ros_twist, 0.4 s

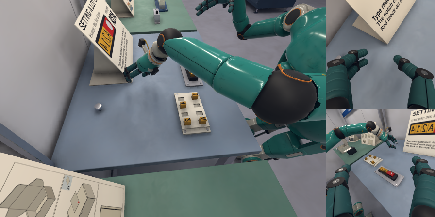R 454 -217 230, 41 88 -23, 85 -46 -23, 126, tips 0 -75 146, 12 74 147, -12 74 147. L 730 101 85, 58 -25 -78, -66 -71 -26, 55, tips 0 37 145, 12 -35 146, -12 -35 146. Base. Camera 545 587 495, 10 -63 -77, -99 -16 0

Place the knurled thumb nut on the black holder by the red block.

right_twist: {linear: {x: 0.000, y: 0.000, z: 0.000}, angular: {x: 0.00, y: 0.00, z: 0.00}}
right_gripper: {position: 0.126}
right_thumb: {thumb_x: 0.000, thumb_y: 0.000, thumb_z: 0.000}
right_index: {index_x: 0.000, index_y: 0.000, index_z: 0.000}
right_middle: {middle_x: 0.000, middle_y: 0.000, middle_z: 0.000}
left_twist: {linear: {x: 0.162, y: 0.163, z: -0.014}, angular: {x: -0.12, y: -0.11, z: 0.69}}
left_gripper: {position: 0.055}
left_thumb: {thumb_x: 0.000, thumb_y: 0.000, thumb_z: 0.000}
left_index: {index_x: 0.000, index_y: 0.000, index_z: 0.000}
left_middle: {middle_x: 0.000, middle_y: 0.000, middle_z: 0.000}
cmd_vel: {linear: {x: 0.000, y: 0.000}, angular: {z: 0.000}}
